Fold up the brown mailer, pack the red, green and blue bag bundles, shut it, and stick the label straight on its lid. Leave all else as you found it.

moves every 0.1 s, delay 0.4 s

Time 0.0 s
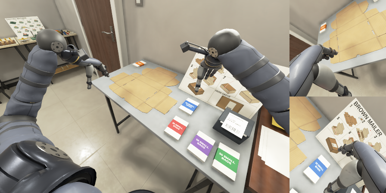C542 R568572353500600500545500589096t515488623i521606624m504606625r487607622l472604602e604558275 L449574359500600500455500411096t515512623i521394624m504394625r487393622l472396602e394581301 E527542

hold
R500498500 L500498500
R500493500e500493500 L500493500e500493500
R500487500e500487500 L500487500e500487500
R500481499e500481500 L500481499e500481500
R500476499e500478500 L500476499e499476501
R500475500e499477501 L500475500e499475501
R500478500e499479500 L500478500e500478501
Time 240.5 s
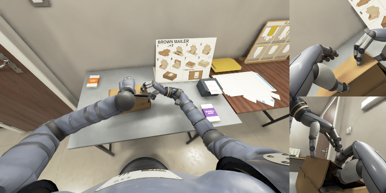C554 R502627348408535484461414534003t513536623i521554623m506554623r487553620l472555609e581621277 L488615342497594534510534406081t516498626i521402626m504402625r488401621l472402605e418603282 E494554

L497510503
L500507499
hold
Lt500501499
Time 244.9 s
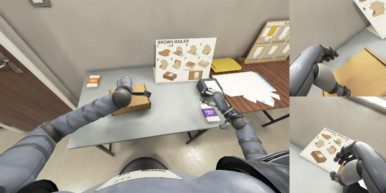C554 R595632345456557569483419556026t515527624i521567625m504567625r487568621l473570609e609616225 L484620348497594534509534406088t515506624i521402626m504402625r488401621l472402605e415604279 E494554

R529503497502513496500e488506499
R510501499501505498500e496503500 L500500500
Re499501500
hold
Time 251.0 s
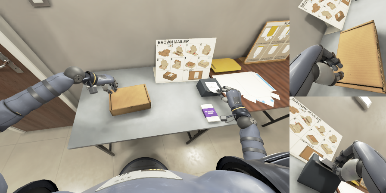C554 R622631354493558581495418557000t516541623i520552625m504552624r488547620l472550609e605619227 L459623347506600505426507433007t515464624i521442625m504441625r488441622l472439609e385577270 E494554

R499478494489499499500
R498486497492499499500
R500489497494500499500
R501489497495501500500e511468503
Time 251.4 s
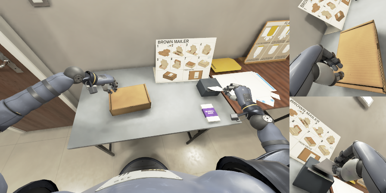C554 R623620348494566575495425566000t516541623i521551625m504553625r488547621l472549609e624599218 L458623347506600505426507433007t515464624i521442625m504441625r488441622l472439609e385577271 E494554

R500489497495500500500e508473503
R500493498e504485502
R499497499498500500500e502493501
R500499500
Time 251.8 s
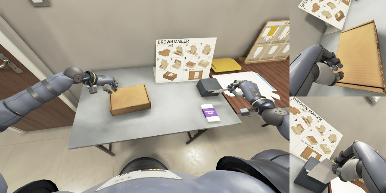C554 R623613345494575565493434575000t516541623i521551625m505552625r488546620l472549609e638574219 L458623347506600505426507433007t515464624i521442625m504441625r488441622l472439609e385577270 E494554

hold
R501500500 L501499500
R500500499
R485499499503499501500 L500500500
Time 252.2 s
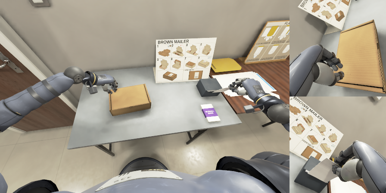C554 R623610344494579561493438578000t516541623i521551625m505552625r488546620l472549609e640566220 L458623347505600505426507433007t515464624i521442625m504441625r488441622l472439609e385577270 E494554

R464497500508497504500
R450496501510496505500e490533498
R446497501509497504500e491528503
R446499500507497504500e491527506
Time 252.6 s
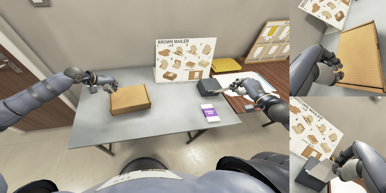C554 R623610344494579561494439579000t516541623i521551625m505552625r488546620l472549609e640566220 L459623347506600505426507433007t515464624i521442625m504441625r488441622l472439609e385577270 E494554

R447500500506497504500e489530508
R447500501506497504500
R447500501506497503500
R448500501505498503500e485531516
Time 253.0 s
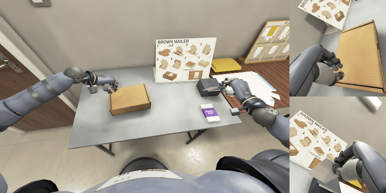C554 R605608345488571570494429571000t516541623i521551625m505552625r488546620l472549609e637578220 L459623347505600505426507433007t515464624i521442625m504441625r488441622l472439609e385577270 E494554

R447500500505498503500
R447501500505498503500
R447501500505497502500
R447501501504497502500t501511496i499491496e470536517
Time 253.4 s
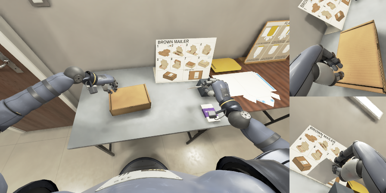C554 R579608345481562576495422563000t516541623i521551625m505552625r488546620l472549609e630594226 L459623347505600505426507433007t515464624i521442625m504441625r488441622l472439609e385577270 E494554

R447501501504498503500
R446501500503498503500
R446501500503498502500e460529514
R447501500503499501500e456527513
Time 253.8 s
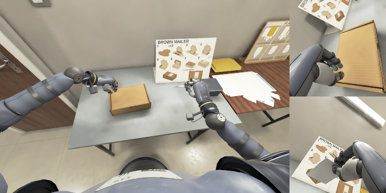C554 R559608345477557579497418558000t516541623i521551625m505552625r488546620l472549609e623605231 L459623347505600505426507433007t515464624i521442625m504441625r488441622l472439609e385577270 E494554

R447501500502499501500e455524512
R448501500e455521513
R447500500e454517513
R447500500e453514512
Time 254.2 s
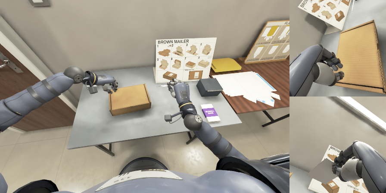C554 R536608345473552581498415553000t516541623i521551625m505552625r488546620l472549609e606619238 L459623347505600505426507433007t515464624i521442625m504441625r488441622l472439609e385577270 E494554

R447500500e456510515
R447500499e466505525
R448500499e472500532
R463500499e480499522
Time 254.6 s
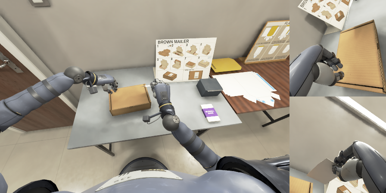C554 R513608345472550582499414552000t516541623i521551625m505552625r488546620l472549609e586629243 L459623347505600505426507433007t515464624i521442625m504441625r488441622l472439609e385577270 E494554

R484500499
hold
hold
hold
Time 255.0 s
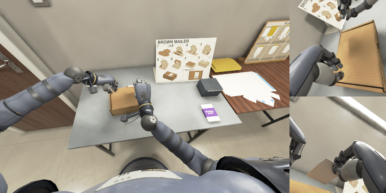C554 R491608345473550582499414552000t516541623i521551625m505552625r488546620l472549609e570631253 L459623347505600505426507433007t515464624i521442625m504441625r488441622l472439609e385577270 E494554

hold
R500501501
hold
hold
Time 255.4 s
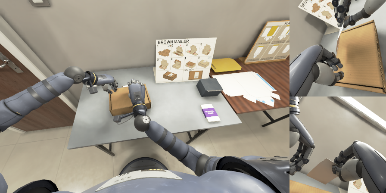C554 R486608345472550582499414552000t516541623i521551625m505552625r488546620l472549609e567631255 L459623347505600505426507433007t515464624i521442625m504441625r488441622l472439609e385577271 E494554

R499509502502503495500
R498518503503506490500
R497521501502506490500
R498518499501504493500
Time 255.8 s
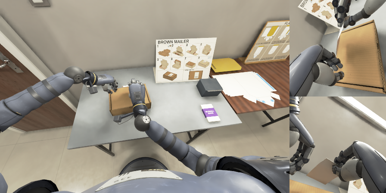C554 R487609345472550582499415552000t516541623i521551625m505552625r488546620l472549609e568631255 L459623347506600505426507433007t515464624i521442625m504441625r488441622l472439609e385577270 E494554

R500515497501502496500
R502513496
R502512494
R502512494499500500500
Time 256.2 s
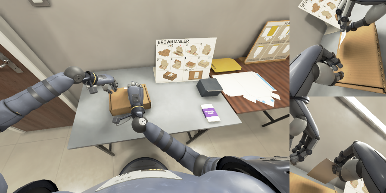C554 R486615346483550585493413550000t516541623i521551625m505552625r488546620l472549609e566631254 L459623347506600505426507433007t515464624i521442625m504441625r488441622l472439609e385577270 E494554

R501512493498500500500
R501511493498500500500
R501511494497500499500
R501511495497500499500 L502500501
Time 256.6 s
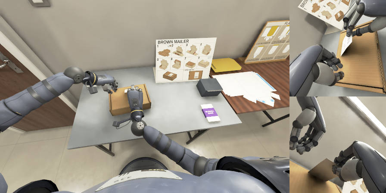C554 R487620344486550586491413549000t516541623i521551625m505552625r488546620l472549609e566631252 L459623347505600505426507433007t515464624i521442625m504441625r488441622l472439609e385577270 E494554

R501512495496500499500 L511501506500501500500
R501512496496500499500 L521502512
R502512497496500499500 L528503515
R502512497497500499500 L527502514
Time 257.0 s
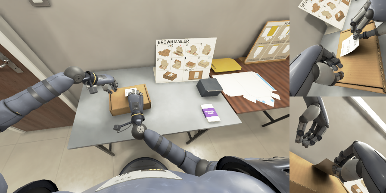C554 R487625341486552584490415552000t516541623i521551625m505552625r488546620l472549609e567632250 L459623347506600505426507433007t515464624i521442625m504441625r488441622l472439609e385577270 E494554

R501508498498500500500 L517501509
hold
hold
L499500500500501500500
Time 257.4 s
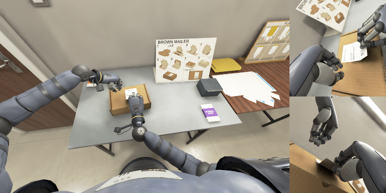C554 R488631340487557581489418556000t516541623i521551625m505552625r488546620l472549609e568632248 L466624351506600504426507433007t515464624i521442625m504441625r488441622l472439609e390579277 E494554

hold
Rr501497499
hold
hold
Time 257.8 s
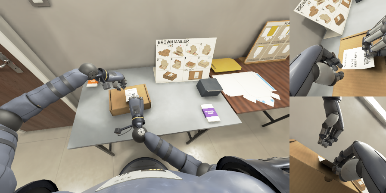C554 R488633339487558580489419557000t516540623i521551625m505552624r487548621l472549609e568632247 L470624354505600504426507433007t515464624i521442625m504441625r488441622l472439609e393580280 E494554

L511503505
L522507510
Ri499492497r501496498 L527510512
L524512511e519504514
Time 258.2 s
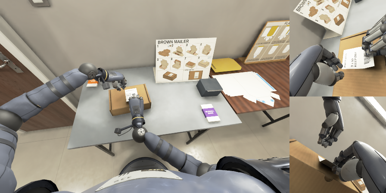C554 R488633339487559580489419557000t516540623i521551625m505552624r488548621l472549609e568632247 L470624354505600504425507434007t515464624i521442625m504441625r488441622l472439609e393580280 E494554

L515515506
Rt500511497 L506517502
L501515500
L500510500
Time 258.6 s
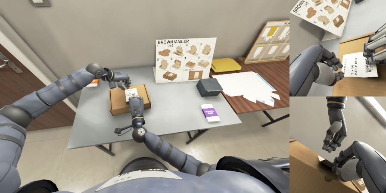C554 R488633339487559580489419557000t516540623i521551625m505552624r488548621l472549609e568632247 L477627357505600504425507434007t515464624i521442625m504441625r488441622l472439609e399582284 E494554

hold
Rt500512495m500497499
hold
hold
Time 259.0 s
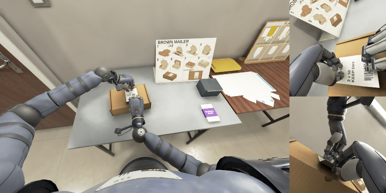C554 R488633339487558580489419557000t516540624i521551625m505552624r488547621l472549609e568632247 L481633359505600504425507434007t515464624i521442625m504441625r488441622l472439609e403584286 E494554

R500499501t500507498i500496498m500499499r500499499
R500498501t500500501i500501500m500501500r500501500
R500498501t500499500i500502500m500502500r500502500l500502500 Lt501501500
R500497500t500497500i500503500m500503500r500503500l500503500
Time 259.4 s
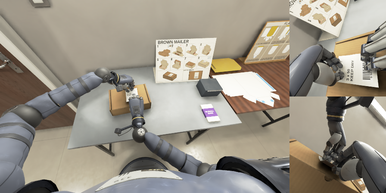C554 R488633339487559580489419557000t516540624i521551625m505552625r488546621l472549609e568632247 L481634359505600504425507434008t515464624i521442625m504441625r488441622l472439609e403585286 E494554

R501497498t500496500i500504500m500504500r500504500l500505500
R501498495t500491500i500510500m500508500r500508500l500512500 L500502500
R502498491t499489500i500510501m500509501r500513501l500515500
R503497488t499489500r500512501l500511500
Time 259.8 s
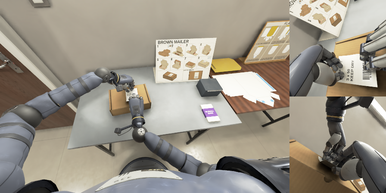C554 R488632339487559580489419558000t516539624i521552625m505553625r488548621l472550609e568632247 L481634359505600504425507434008t515464624i521442625m504441625r488441622l472439609e403585286 E494554

R504496485i500503500r499509501 Lt498501500
R504495483t499495500
R503496489t500502500
R501498496t500505500i500501500 Lt498501501
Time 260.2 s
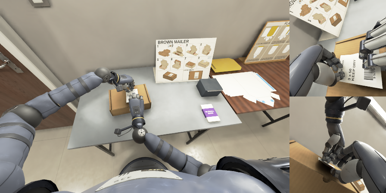C554 R488631337487559580489419558015t516531624i521561625m504560625r488556621l472561609e568632246 L481634359505600504425507434008t517465624i521442625m504441625r488441622l472439609e403585286 E494554

hold
Lt498501501
hold
Lt497502500
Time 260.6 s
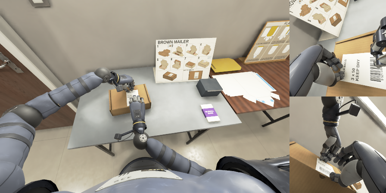C554 R490630331487559580489419558025t515524624i521564625m504564625r487565622l472566609e570632242 L481634359505600504425507434007t516464624i521442625m504441625r488441622l472439609e403585286 E494554

R498501500t500492500i500508500m500509500r500509500l501509500e500501503 L499501501
R497501498t500483500i500517500m500518500r500515500l501516500 L499498501
R496502496t500478500i500521500m500517500r500521500l499521500 L499495501
R496503495500501501500m500516500r500514500l500515499 L499492502t500501500
R497504495r500509500 L500491503t501500500
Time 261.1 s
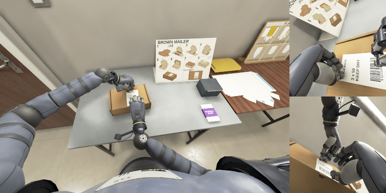C554 R490629331487559580489419558020t515529624i521564625m504564625r487565622l472566609e570632241 L481634359506600504425507434007t516464625i521442625m504441625r488441622l472439609e403585286 E494554

R497505496 L500492503t502499500
R497506497i500501500 L500495503
R498507498
R498508498
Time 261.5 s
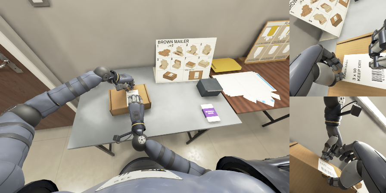C554 R488630330487558580490419558060t515509625i521585625m504582626r487585622l471588610e570632241 L481632359506600504425507434009t513466625i521442625m504441625r488441622l472439609e403584286 E494554

R498509498
R499509498499500501500
R500509499
R500509500500500500500
